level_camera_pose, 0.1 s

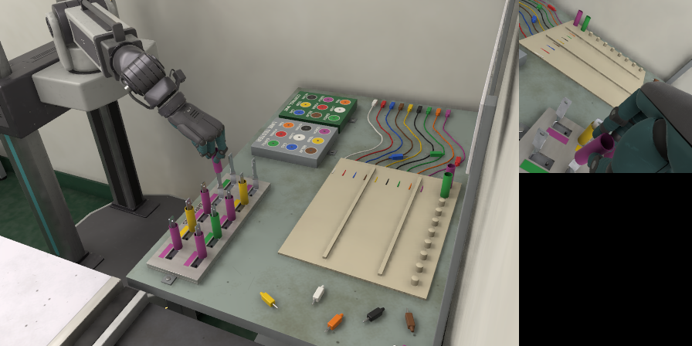R -144 582 911, 8 99 11, 89 -2 -45, 11, tips 16 33 122, 24 62 123, 6 57 123, -8 29 64, -17 31 57. Base. Camera 1517, -4 57 82, 100 7 0
R464646478508599511589498455011t500500500i500500500m500500500r500500500l500500500 B500500500

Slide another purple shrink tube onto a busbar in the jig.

R464649478504600505589498455000t500507498i500498499m500497498r500500499l501500501
